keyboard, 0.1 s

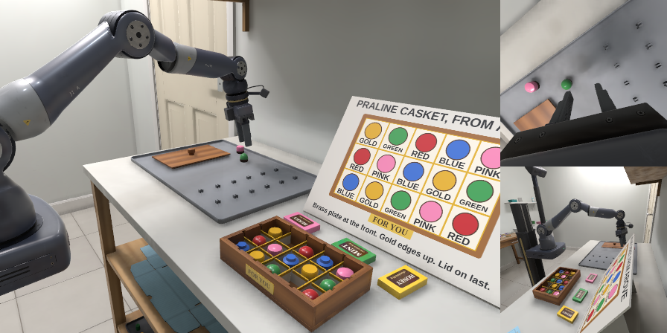R -15 301 1076, 17 98 7, 37 0 -93, 44. Base. Camera 393, 0 34 94, 100 -1 0

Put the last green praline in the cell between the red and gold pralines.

> a1 f7 w12
